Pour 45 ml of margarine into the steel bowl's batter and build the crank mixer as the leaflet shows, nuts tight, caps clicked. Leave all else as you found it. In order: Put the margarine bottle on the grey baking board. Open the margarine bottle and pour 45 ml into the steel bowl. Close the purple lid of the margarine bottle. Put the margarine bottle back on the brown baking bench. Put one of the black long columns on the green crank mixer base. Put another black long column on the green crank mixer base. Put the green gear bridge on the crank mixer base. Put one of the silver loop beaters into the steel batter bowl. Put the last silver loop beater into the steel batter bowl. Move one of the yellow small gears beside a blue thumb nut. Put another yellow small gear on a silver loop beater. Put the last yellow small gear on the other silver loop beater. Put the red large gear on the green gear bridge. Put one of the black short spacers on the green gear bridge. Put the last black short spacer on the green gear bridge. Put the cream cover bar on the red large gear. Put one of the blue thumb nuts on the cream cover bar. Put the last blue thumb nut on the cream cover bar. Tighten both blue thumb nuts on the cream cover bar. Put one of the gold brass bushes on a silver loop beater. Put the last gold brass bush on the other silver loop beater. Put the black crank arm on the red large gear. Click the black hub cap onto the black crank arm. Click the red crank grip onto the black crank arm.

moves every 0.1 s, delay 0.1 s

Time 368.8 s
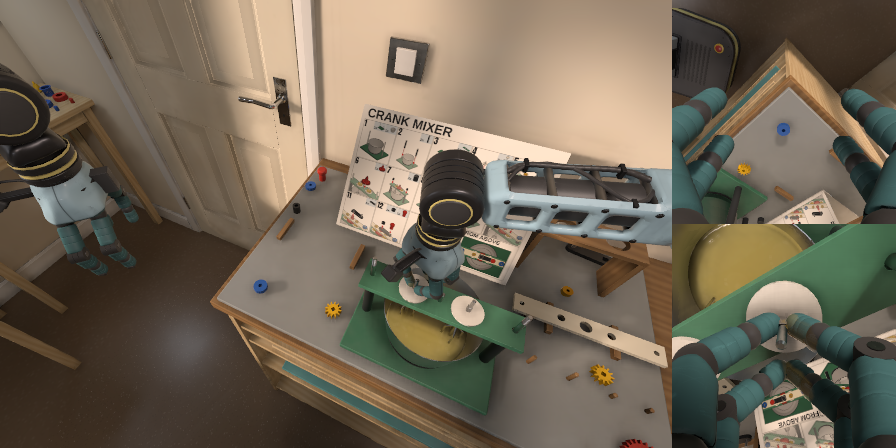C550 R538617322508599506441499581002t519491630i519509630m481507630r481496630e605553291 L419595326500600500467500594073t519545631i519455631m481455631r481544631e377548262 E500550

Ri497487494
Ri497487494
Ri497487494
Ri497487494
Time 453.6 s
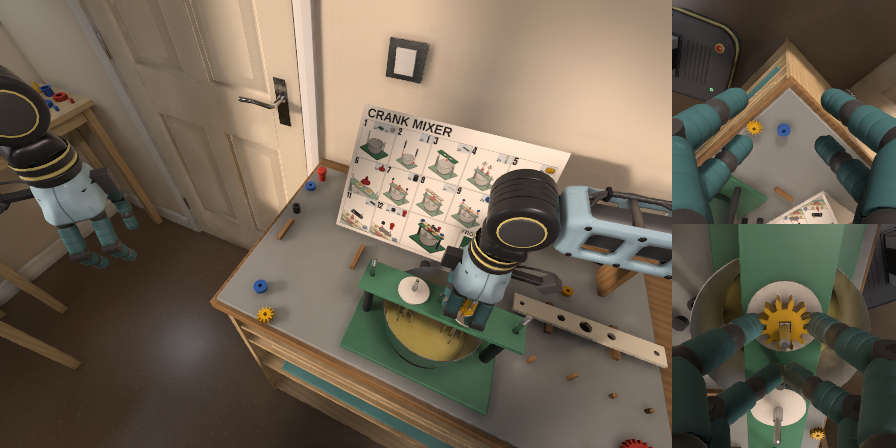C550 R551618311500600500464500407025t518480631i519521631m481506626r481493627e618556275 L419595326500600500466500594046t519531631i519469631m481469631r481531631e377550262 E500550

Rr500505497
Rt500513496i500479492m500495498r500506497
hold
hold
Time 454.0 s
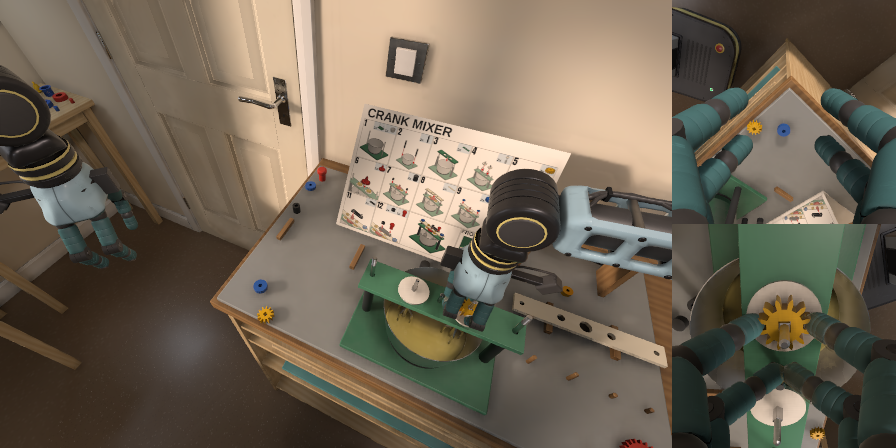C550 R551618311500600500464500407025t518480631i519521631m481506626r481493626e618556275 L419595326500600500466500594046t519531631i519469631m481469631r481531631e377550262 E500550

hold
Rt501512497i500480493m500497499r500505498
R500500499500501500500
R500500500500504500500t501511497i500481494m500498499r499504498
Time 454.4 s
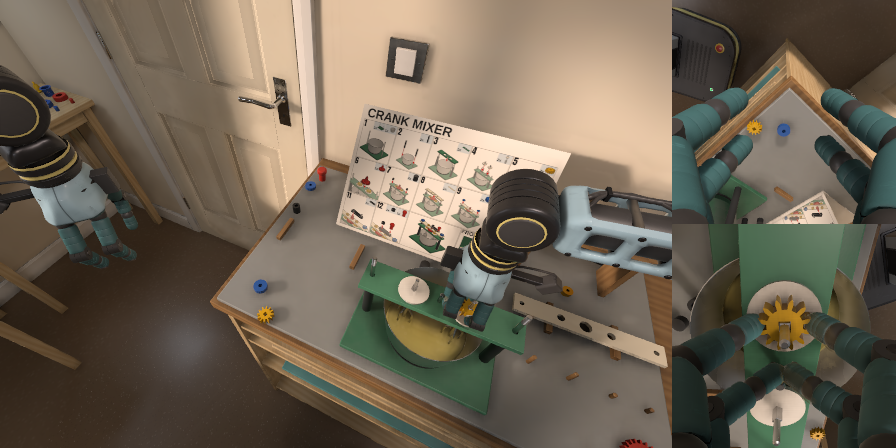C550 R551618311500600500464500407025t518480631i519521631m481506627r481493626e618556275 L419595326500600500466500594046t519531631i519469631m481469631r481531631e377550262 E500550

R500501500500506500500t500510497i500484495m500500499r499502499
R500501500500505500500t500508498i500486496m500502501r499500500
Rt500507498i500487496m500504502r499498501
Ri500488496
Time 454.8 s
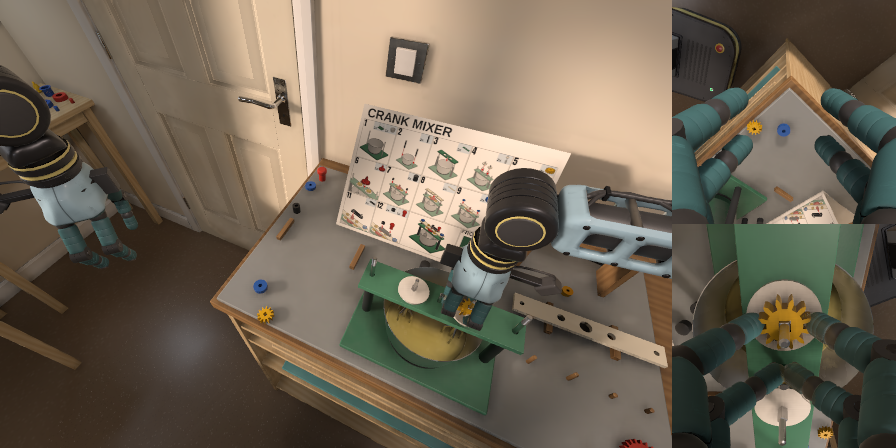C550 R551618311500600500458500409026t519480631i519522631m481507627r481493626e618556276 L419595326500600500466500594046t519531631i519469631m481469631r481531631e377550262 E500550

hold
Ri500486496m500500499r500499501
Rt500508497i500485495m500498499r500501500
Rt500509498i500484495
